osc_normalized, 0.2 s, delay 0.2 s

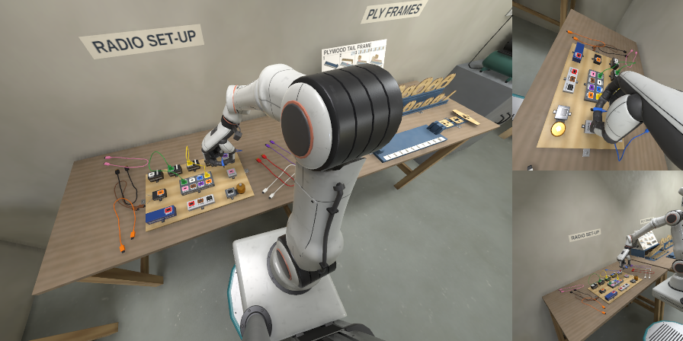R 484 160 130, -14 -15 -98, 21 96 -17, 0, tips 24 55 154, 27 78 155, 9 64 89, -15 61 80, -31 60 73. Base. Camera 12 139 714, 57 -15 -81, -25 -97 0

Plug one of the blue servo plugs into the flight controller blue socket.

[0.020, 0.062, 0.022, -0.096, -0.104, -0.155, 1.00, 0.000, 0.000, 0.000, 0.000, 0.000, 0.000, 0.000, 0.000, 0.000, 0.000, 0.000, 0.000, 0.000, 0.000, 0.000, 0.000, 0.000, 0.000]
